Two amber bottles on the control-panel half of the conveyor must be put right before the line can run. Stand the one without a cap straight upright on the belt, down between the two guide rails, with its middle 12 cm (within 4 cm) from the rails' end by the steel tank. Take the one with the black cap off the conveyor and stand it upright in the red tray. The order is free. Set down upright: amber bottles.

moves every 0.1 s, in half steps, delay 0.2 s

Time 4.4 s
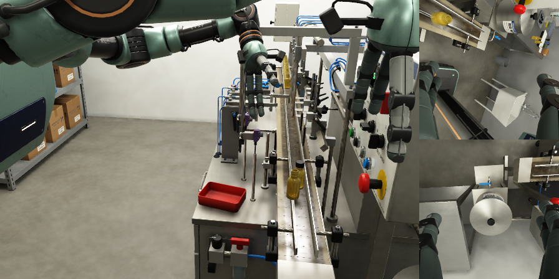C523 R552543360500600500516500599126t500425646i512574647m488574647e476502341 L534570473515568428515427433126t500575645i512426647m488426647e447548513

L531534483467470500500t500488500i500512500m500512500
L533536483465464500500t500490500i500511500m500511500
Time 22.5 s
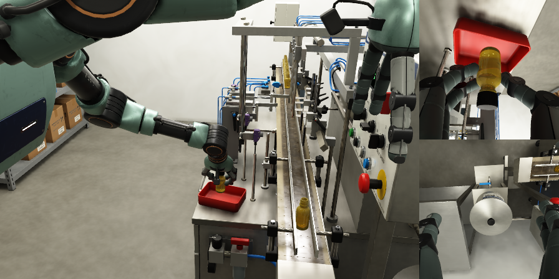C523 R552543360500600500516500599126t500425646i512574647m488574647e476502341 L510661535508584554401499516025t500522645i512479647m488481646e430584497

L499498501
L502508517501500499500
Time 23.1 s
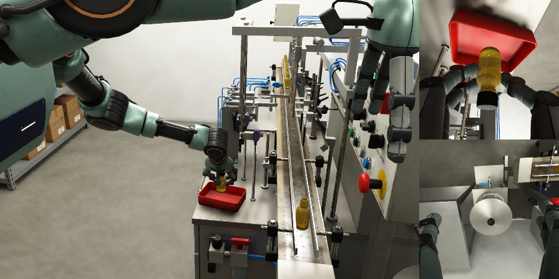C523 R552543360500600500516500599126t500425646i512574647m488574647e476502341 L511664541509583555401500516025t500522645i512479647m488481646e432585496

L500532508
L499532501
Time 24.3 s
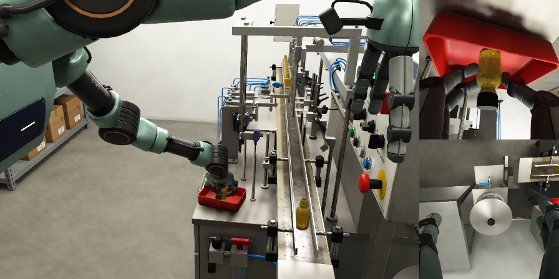C523 R551543360500600500516500599126t500425646i512574647m488574647e476502341 L512678545510581557401501516025t500522645i512479647m488481646e442591486

Lt500502500i500498500m500498500
Lt500503500i500497500m500497500
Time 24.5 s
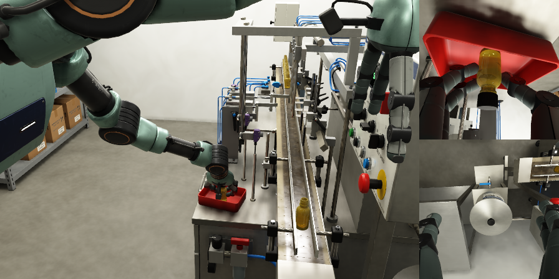C523 R551543360500600500516500599126t500425646i512574647m488574647e476502341 L512678545510581557401501516027t500523645i512479647m488480646e442591486

Lt500504500i500496500m500496500
Lt500509500i500491500m500490500
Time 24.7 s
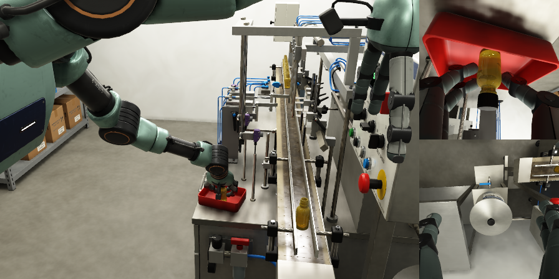C523 R552543360500600500516500599126t500425646i512574647m488574647e476502341 L512678545510581557401501516030t500525646i512477647m488479647e442591486

Lt500507500
Lt500504500
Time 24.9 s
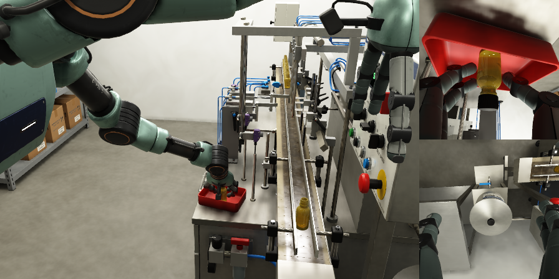C523 R552543361500600500516500599126t500425646i512574647m488574647e476502341 L512679545510582557401501516035t500527646i512475647m488476647e442591486

hold
L497492500
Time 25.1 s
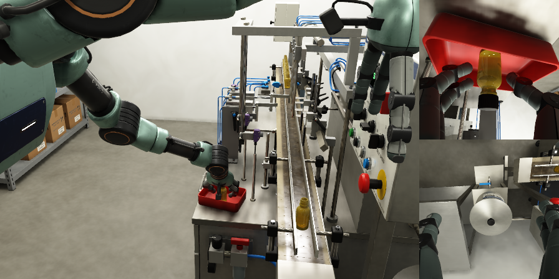C523 R552543360500600500516500599126t500425646i512574647m488574647e476502341 L512678545510582557401501516046t500533646i512469647m488470647e442591486

L499470501
L497444500
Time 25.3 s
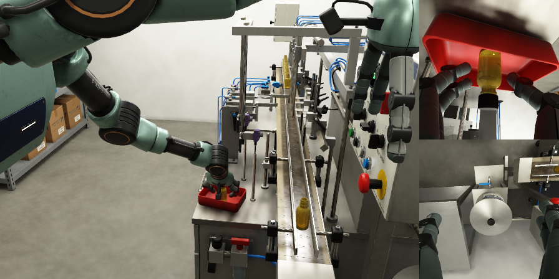C523 R552543360500600500516500599126t500425646i512574647m488574647e476502341 L512678545510582557401501516048t500533646i512468647m488469647e442591486

L497430497
L495430488t500504500i500496500m500496500
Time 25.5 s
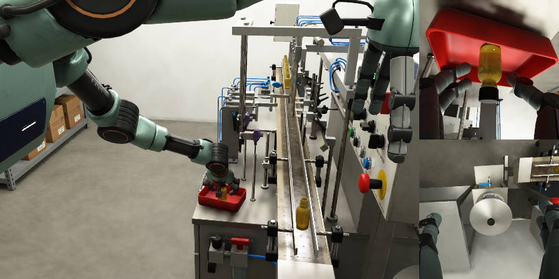C523 R552543360500600500516500599126t500425646i512574647m488574647e476502341 L512675546510581557401501516048t500533646i512468647m488468647e440590487

L492430464t500512500i500488500m500487500
L489434440t500516500i500485500m500484500
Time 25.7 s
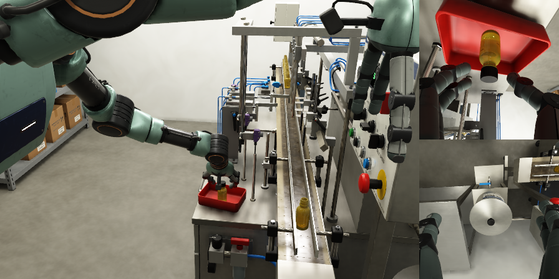C523 R552543361500600500516500599126t500425646i512574647m488574647e476502341 L512668545510581557401501516048t500533646i512468647m488468647e436588492

L488440427t500512500
L488448430
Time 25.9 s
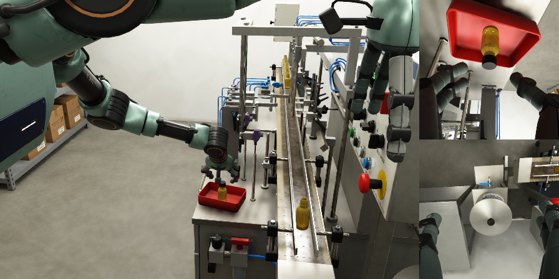C523 R551543361500600500516500599126t500425646i512574647m488574647e476502341 L511661541510581557401501516062t500540646i512461647m488461647e432585496

L488458441
L491468460
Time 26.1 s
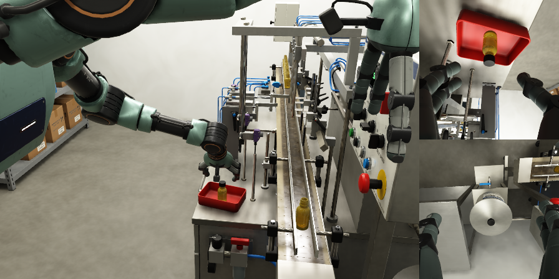C523 R551543360500600500516500599126t500425646i512574647m488574647e476502341 L510655533510581557401501516077t500548646i512454647m488453647e429582499

L496480477
L498492491
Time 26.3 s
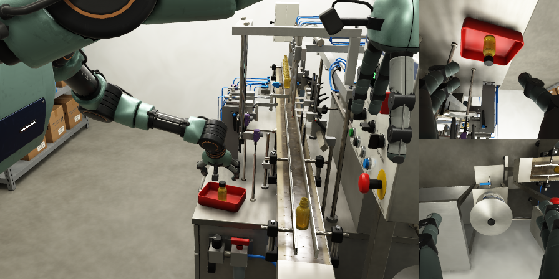C523 R551543360500600500516500599126t500425646i512574647m488574647e476502341 L509651528510581557401501516079t500549646i512453647m488452647e427581500

hold
hold
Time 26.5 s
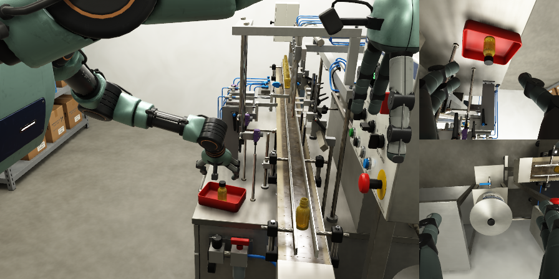C523 R551543360500600500516500599126t500425646i512574647m488574647e476502341 L509649526510581557401501516080t500549646i512453647m488452647e426580501

hold
hold
